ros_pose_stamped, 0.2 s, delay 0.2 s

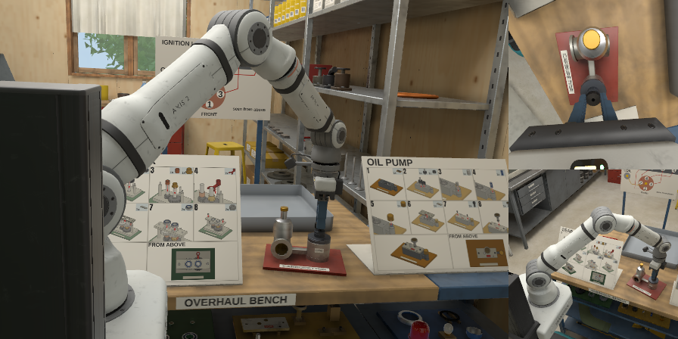R 450 -500 107, -1 0 -100, 97 -24 -1, 25. Base. Camera -598 -145 476, 96 -17 -22, -16 -99 5
pose: {position: {x: 0.4496, y: -0.5003, z: 0.1070}, orientation: {x: -0.787, y: -0.617, z: 0.003, w: 0.003}}
gripper: {position: 0.0255}
base: {forward: 0.0000, left: 0.0000, turn_left: 0.000}

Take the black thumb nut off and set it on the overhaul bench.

pose: {position: {x: 0.4222, y: -0.4734, z: 0.1087}, orientation: {x: -0.788, y: -0.616, z: 0.003, w: 0.003}}
gripper: {position: 0.0216}
